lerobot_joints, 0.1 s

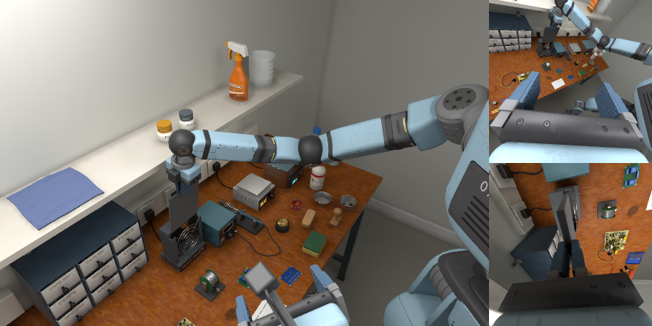R joints 49 32 -26 66 36 -101 -39, 735 -480 348, 7 -9 -99, -71 70 -11, 9. L joints 54 31 -34 105 -79 72 -15, 585 104 632, 3 -92 -39, -96 -14 25, 94. Torso joints 542. Camera 676 347 1027, -13 -80 -58, -99 15 1
{"right_j1.pos": 49.0, "right_j2.pos": 32.2, "right_j3.pos": -26.2, "right_j4.pos": 65.8, "right_j5.pos": 36.4, "right_j6.pos": -101.2, "right_j7.pos": -39.4, "right_grip.pos": 9, "left_j1.pos": 54.3, "left_j2.pos": 30.9, "left_j3.pos": -33.5, "left_j4.pos": 104.8, "left_j5.pos": -78.9, "left_j6.pos": 71.6, "left_j7.pos": -15.5, "left_grip.pos": 100, "t1.pos": 541.5}

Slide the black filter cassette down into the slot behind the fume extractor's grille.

{"right_j1.pos": 48.5, "right_j2.pos": 31.9, "right_j3.pos": -26.3, "right_j4.pos": 64.8, "right_j5.pos": 36.0, "right_j6.pos": -100.0, "right_j7.pos": -39.2, "right_grip.pos": 0, "left_j1.pos": 54.3, "left_j2.pos": 30.9, "left_j3.pos": -33.6, "left_j4.pos": 104.7, "left_j5.pos": -78.9, "left_j6.pos": 71.6, "left_j7.pos": -15.5, "left_grip.pos": 100, "t1.pos": 541.5}
